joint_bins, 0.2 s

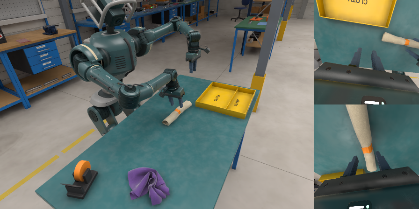R joints 75 10 -91 98 -110 77 2, 393 77 74, 8 21 -98, -100 6 -7, 52. L joints 124 70 -122 119 -81 84 41, 385 314 200, 2 0 -100, -9 -100 0, 30. Torso joints 417. Base. Camera 846 -793 693, -48 70 -53, 84 54 -5

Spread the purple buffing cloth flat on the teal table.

128 128 128 128 128 128 128 120 128 128 128 128 128 128 128 69 128 128 128 128
